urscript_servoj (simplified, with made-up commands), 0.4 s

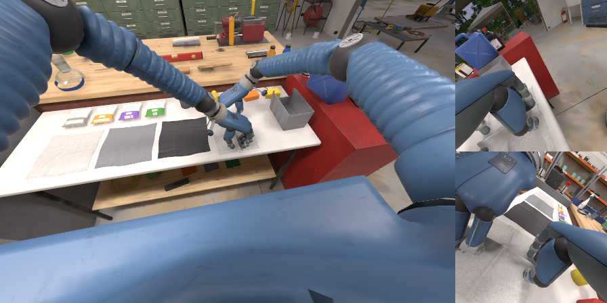R joints 90 21 53 51 -21 -54 -91, 781 -164 826, 0 1 -100, -1 100 1, 39, tips 27 44 198, 37 108 200, 7 108 200, -22 106 194. L joints 106 -6 36 84 16 -15 -91, 582 -168 826, 0 -1 -100, -1 100 -1, 35, tips 27 -46 197, 37 -106 199, 7 -108 199, -22 -103 194. Torso joints 320. Camera 94 -17 1473, 57 -11 -81, -19 -98 0
right: servoj([1.5704, 0.3691, 0.9193, 0.8918, -0.3648, -0.9418, -1.5962])
right: rq_move(191)
right: set_thumb([0.027, 0.044, 0.198])
right: set_index([0.037, 0.108, 0.200])
right: set_middle([0.007, 0.108, 0.200])
right: set_ring([-0.022, 0.106, 0.194])
left: servoj([1.8537, -0.1031, 0.6203, 1.4635, 0.2719, -0.2592, -1.5803])
left: rq_move(197)
left: set_thumb([0.027, -0.046, 0.197])
left: set_index([0.037, -0.106, 0.199])
left: set_middle([0.007, -0.108, 0.199])
left: set_ring([-0.022, -0.103, 0.194])
set_torso([0.320])

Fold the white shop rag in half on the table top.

right: servoj([1.5658, 0.3674, 0.9204, 0.8862, -0.3644, -0.9429, -1.6000])
right: rq_move(224)
right: set_thumb([0.028, 0.060, 0.194])
right: set_index([0.037, 0.098, 0.198])
right: set_middle([0.007, 0.103, 0.198])
right: set_ring([-0.022, 0.103, 0.194])
left: servoj([1.8517, -0.1008, 0.6217, 1.4640, 0.2710, -0.2579, -1.5826])
left: rq_move(228)
left: set_thumb([0.028, -0.062, 0.193])
left: set_index([0.037, -0.097, 0.197])
left: set_middle([0.007, -0.102, 0.197])
